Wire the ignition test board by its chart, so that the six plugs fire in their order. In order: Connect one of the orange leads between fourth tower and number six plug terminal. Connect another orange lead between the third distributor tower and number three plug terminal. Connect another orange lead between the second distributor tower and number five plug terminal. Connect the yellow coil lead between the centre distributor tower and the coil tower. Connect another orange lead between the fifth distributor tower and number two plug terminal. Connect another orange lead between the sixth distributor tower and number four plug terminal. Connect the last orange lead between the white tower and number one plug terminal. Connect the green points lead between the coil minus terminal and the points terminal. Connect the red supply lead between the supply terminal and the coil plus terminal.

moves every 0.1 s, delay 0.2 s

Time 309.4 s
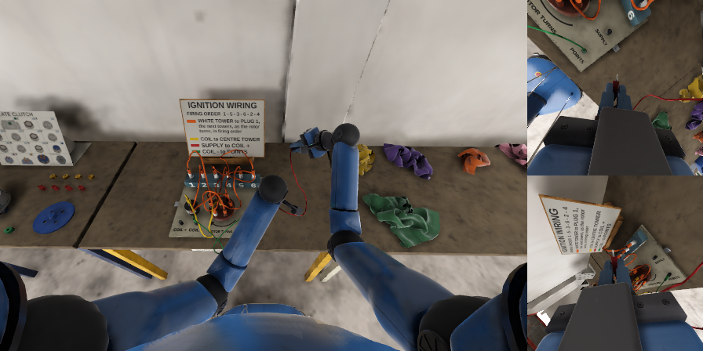C552 R525640393444567549539573445010e555641294 L505663341506592538562467571010e460653263 E500552

R465500485484515517500 L450494479495477481500
R466499486484515516500 L445498491494477483500
R466500486483515516500 L442499498493477484500
R465501486483514515500 L442499501493477483500
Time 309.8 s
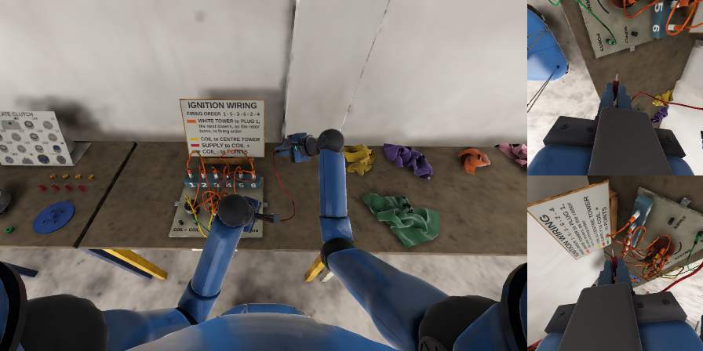C552 R512639387439564547510565425010e551643291 L490659329519591537529458586010e449655251 E500552

R465507485482514515500 L443499502495478483500
R466513485482514515500 L442499501496478483500
R473524488483514515500 L442499502497478483500
R481535491483514514500 L441500503499479484500
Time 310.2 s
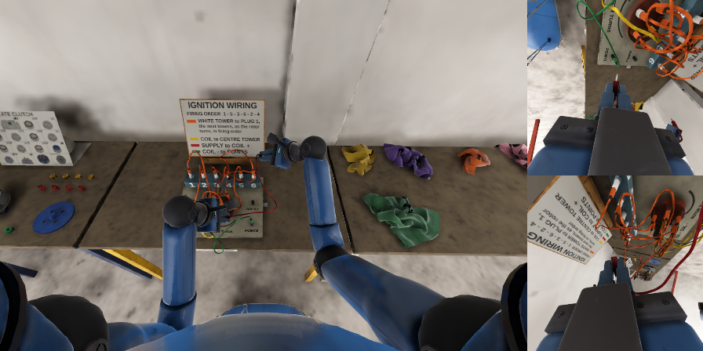C552 R495641380434561544475538411010e545645285 L462659329532587537484466593010e446656242 E500552

R489542495484512512500 L442504506500480484500
R497544498486510510500 L445510510500480484500
R500546499490507507500 L450521516501481485500
R501546500495504503500 L455531521502483486500
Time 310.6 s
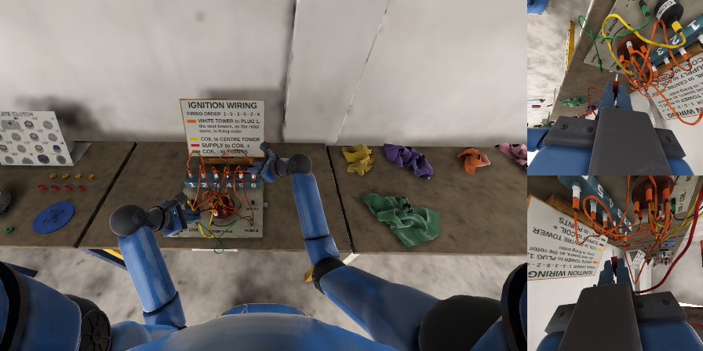C552 R487657377431559542453509412010e546649278 L437660331541578547449477583010e446656244 E500552

R500546500 L461538523502484486500
R500545500 L465541524503485487500
R500544499 L467543525503486489500
R501542499 L469545524502487490500
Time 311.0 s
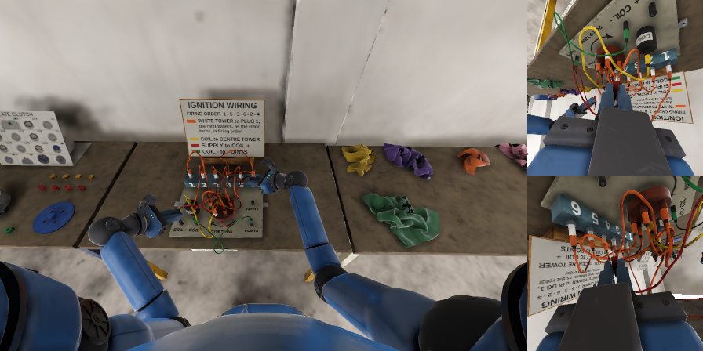C552 R487675377430558542449500414010e546650275 L420672338544569558429488569010e444656247 E500552

R501537500 L475544520502489492500
R501531500 L482541514502492494500
R501525500 L490535507
R501519499 L496528502500498499500
